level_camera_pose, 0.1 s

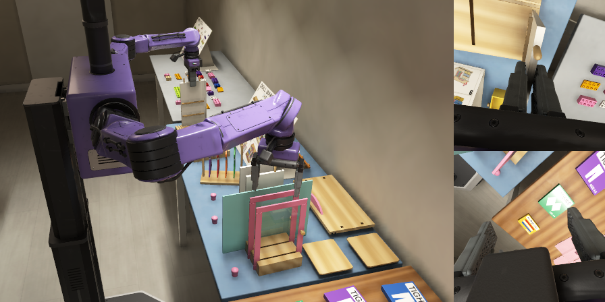R 127 614 918, 0 100 0, 97 0 -26, 94. L -156 719 1935, -1 100 0, -34 0 94, 13. Base. Camera 962, 0 49 87, 100 -1 0
R532653479500600500597500474094 L461680734499600500466500594013 B500500500

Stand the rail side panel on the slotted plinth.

L461671733
